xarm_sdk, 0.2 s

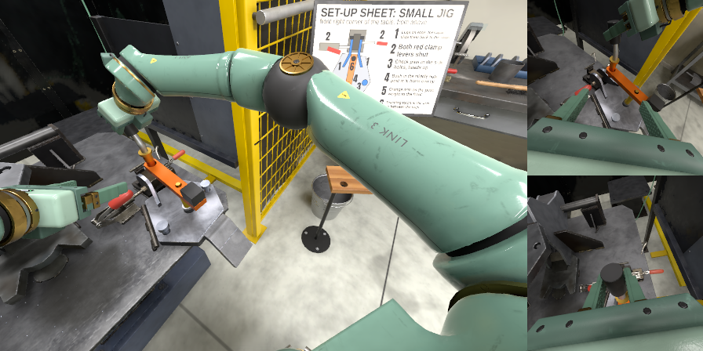R 718 105 280, 57 42 -70, 59 -81 0, 31. L 526 160 268, 74 -36 -56, -44 -90 0, 90. Base. Head -24 46. Camera 167 -32 559, 64 -28 -72, -41 -91 0
right.set_servo_cartesian([718.4, 104.8, 280.4, -179.8, -45.2, 35.9])
right.set_gripper_position(240)
left.set_servo_cartesian([526.4, 160.3, 267.8, -179.6, -55.6, -26.3])
left.set_gripper_position(697)
base.move(0.0, 0.0, 0.0)
head.move(-24.1, 45.8)

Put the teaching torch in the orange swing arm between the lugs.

right.set_servo_cartesian([722.4, 109.3, 263.5, -179.8, -44.1, 35.5])
right.set_gripper_position(3)
left.set_servo_cartesian([526.3, 160.2, 268.0, -179.6, -55.6, -26.3])
